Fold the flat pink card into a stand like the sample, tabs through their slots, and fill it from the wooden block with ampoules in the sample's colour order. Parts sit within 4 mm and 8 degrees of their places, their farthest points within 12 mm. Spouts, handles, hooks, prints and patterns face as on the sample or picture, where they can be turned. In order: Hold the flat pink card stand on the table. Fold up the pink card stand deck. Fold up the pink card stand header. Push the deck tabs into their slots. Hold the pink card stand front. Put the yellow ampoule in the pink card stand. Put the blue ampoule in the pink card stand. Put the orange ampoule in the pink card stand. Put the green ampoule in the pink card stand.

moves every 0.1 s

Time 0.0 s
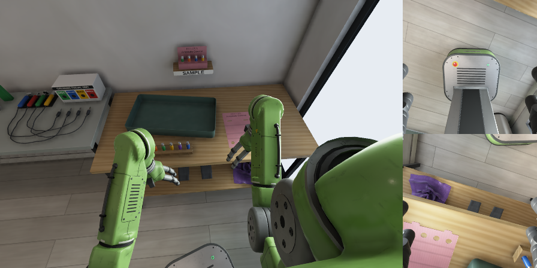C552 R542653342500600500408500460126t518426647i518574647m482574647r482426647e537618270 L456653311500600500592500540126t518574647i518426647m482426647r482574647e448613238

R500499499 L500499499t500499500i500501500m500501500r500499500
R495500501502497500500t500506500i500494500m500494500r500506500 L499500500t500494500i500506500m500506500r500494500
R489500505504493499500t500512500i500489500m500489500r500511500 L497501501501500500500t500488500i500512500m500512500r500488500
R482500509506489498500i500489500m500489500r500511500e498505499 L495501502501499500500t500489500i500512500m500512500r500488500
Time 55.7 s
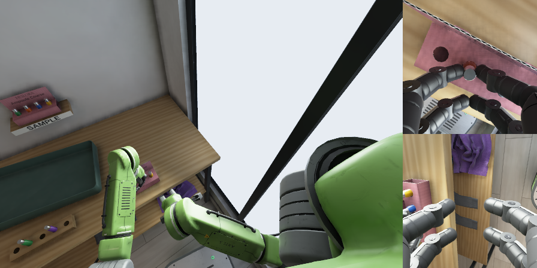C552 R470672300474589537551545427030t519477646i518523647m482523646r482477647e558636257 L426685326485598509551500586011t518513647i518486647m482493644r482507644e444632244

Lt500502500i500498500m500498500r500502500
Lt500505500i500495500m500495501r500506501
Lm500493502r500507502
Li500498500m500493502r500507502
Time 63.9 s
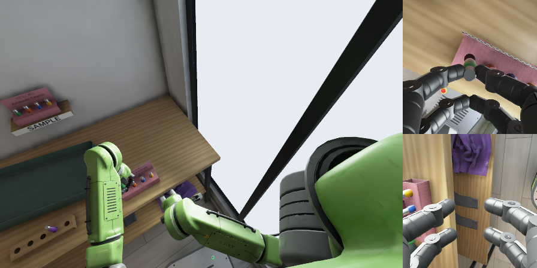C552 R470673300474589537551545427030t519477646i518523647m482523646r482477647e558636257 L419672320486599509553500585007t518511646i518488646m482494644r482505644e443629241

hold
L499504500
L497510501
L498514500
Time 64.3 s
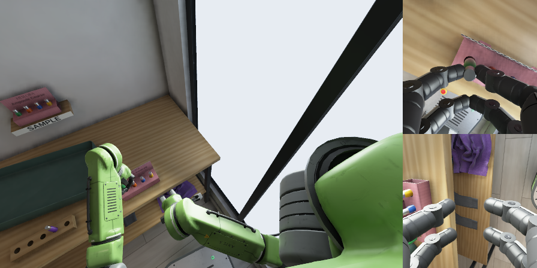C552 R470673300474589537551545427030t519477646i518523647m482523646r482477647e558636257 L418675321486599509553500585007t518511646i518488646m482494644r482505644e443629241

L500517499
L500519499
L500518499
L500516499
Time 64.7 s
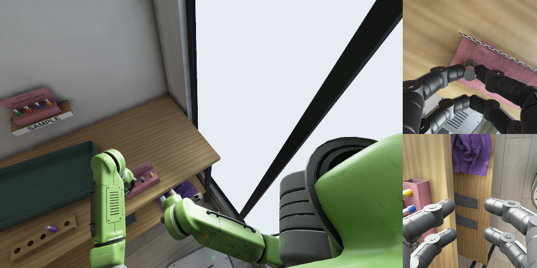C552 R470673300474589537551545427030t519477646i518523647m482523646r482477647e558636257 L418683320486599509553500585007t518511646i518488646m482494644r482505644e443632241

L500514499
L500509499
hold
hold
hold
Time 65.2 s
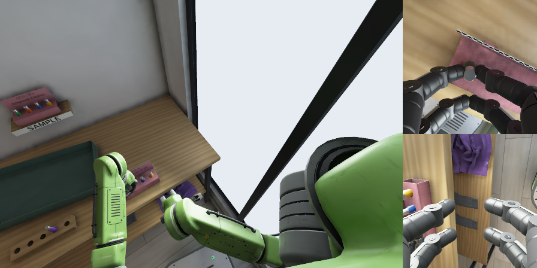C552 R470673300474589537551545426030t519477646i518523647m482523646r482477647e558636257 L418686320486599509553500585007t518511646i518488646m482494644r482505644e443633240

Lt500492497i500513495m500508497r500492497
Lt500499500i500501500m500501500r500499500
Lt500501500i500499500m500499500r500501500
Lt500501500i500498500m500499500r500501500
Lt500502499i500498499m500498499r500502499
Lt500502499i500498499m500498499r500502499
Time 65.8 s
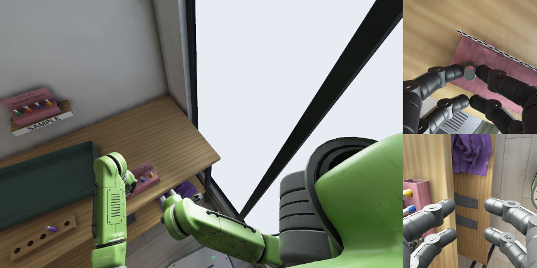C552 R470673300474589537551545427030t519477646i518523647m482523646r482477647e558636257 L418686320485599509553500585013t518514647i518485647m482492644r482508644e443633240

Lt500505500i500496500m500494501r500507501
Lt500504500i500497500m500492502r500508502
Lr500508502
Lm500495502
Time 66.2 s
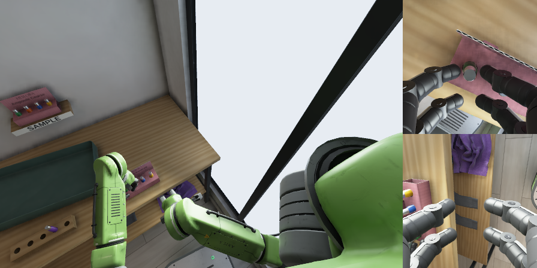C552 R470673300474589537551545427030t519477646i518523647m482523646r482477647e558636257 L418686320486599509553500585020t518518646i518482646m482485645r482515646e443633240

L501494499t500503500i500497500m500494501r500506501
L501484499m500495501r500505501
L501473496
L501463490m500498500
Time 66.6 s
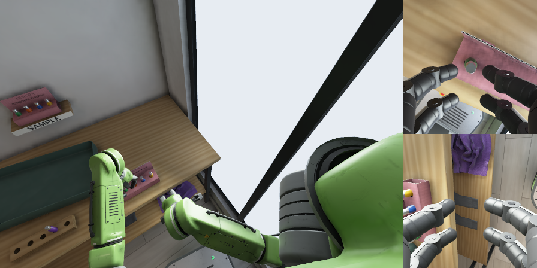C552 R470673300474589537551545426030t519477646i518523647m482523646r482477647e558636256 L418678319485599509553500585025t518521646i518479646m482480647r482520647e443632240

L501460481
L502464470
L502473468
L502481475
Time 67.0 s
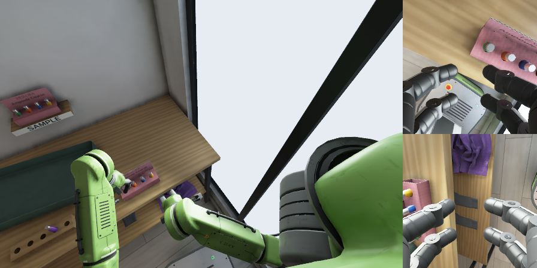C552 R470673300474589537551545427030t519477646i518523647m482523646r482477647e558636257 L419665310485598510553499585026t518521646i518479646m482479646r482521647e444627232

L501489485
L500496494
hold
hold
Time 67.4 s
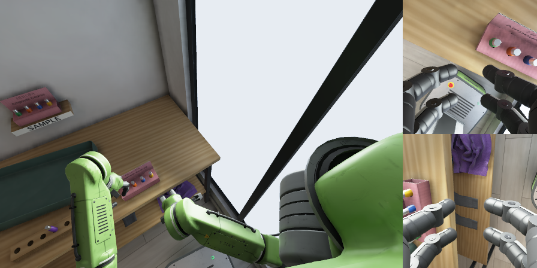C552 R470673300474589537551545427030t519477646i518523647m482523646r482477647e558636257 L419662306485599509553500585026t518521646i518479646m482479646r482521647e445626230

hold
hold
hold
hold
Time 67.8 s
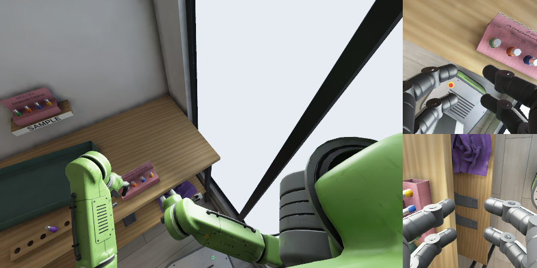C552 R470673300474589537551545427030t519477646i518523647m482523646r482477647e558636257 L419662306485599509553500585026t518521646i518479646m482479646r482521647e445626230

hold
hold
hold
hold
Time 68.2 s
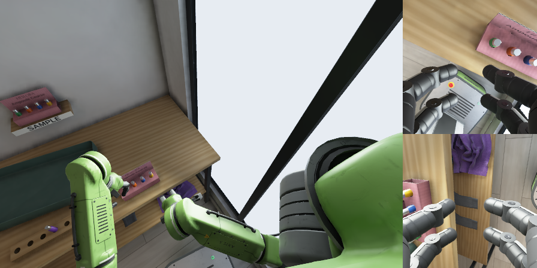C552 R470673300474589537551545427030t519477646i518523647m482523646r482477647e558636257 L419662306485599509553500585026t518521646i518479646m482479646r482521647e445626230

hold
hold
hold
hold
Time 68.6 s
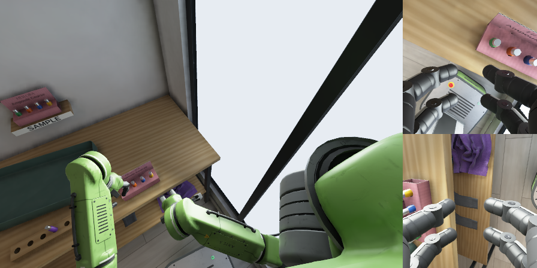C552 R470673300474589537551545427030t519477646i518523647m482523646r482477647e558636257 L419662306485599509553500585026t518521646i518479646m482479646r482521647e445626230

done
